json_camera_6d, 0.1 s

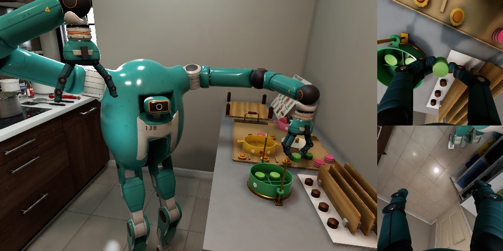R -288 -89 659, -3 93 36, 83 -17 52, 126, tips 0 -75 146, 12 74 147, -12 74 147. L 411 111 891, -3 93 36, 99 -3 14, 25, tips 0 24 145, 12 -15 146, -12 -21 147. Base. Camera 519, 3 -93 -36
{"right": {"position": [-0.288, -0.089, 0.659], "rotation": [-0.550, -0.318, 0.772, 0.834, -0.174, 0.523], "gripper": 0.126, "thumb": [0.000, -0.075, 0.146], "index": [0.012, 0.074, 0.147], "middle": [-0.012, 0.074, 0.147]}, "left": {"position": [0.411, 0.111, 0.891], "rotation": [-0.139, -0.358, 0.923, 0.990, -0.026, 0.139], "gripper": 0.025, "thumb": [0.000, 0.024, 0.145], "index": [0.012, -0.015, 0.146], "middle": [-0.012, -0.021, 0.147]}, "base": [0.000, 0.000, 0.000]}

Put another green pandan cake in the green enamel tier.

{"right": {"position": [-0.289, -0.089, 0.658], "rotation": [-0.550, -0.317, 0.772, 0.834, -0.175, 0.523], "gripper": 0.126, "thumb": [0.000, -0.075, 0.146], "index": [0.012, 0.074, 0.147], "middle": [-0.012, 0.074, 0.147]}, "left": {"position": [0.385, 0.117, 0.860], "rotation": [-0.306, -0.348, 0.886, 0.952, -0.088, 0.294], "gripper": 0.010, "thumb": [0.000, 0.017, 0.143], "index": [0.012, -0.010, 0.144], "middle": [-0.012, -0.016, 0.145]}, "base": [0.000, 0.000, 0.000]}
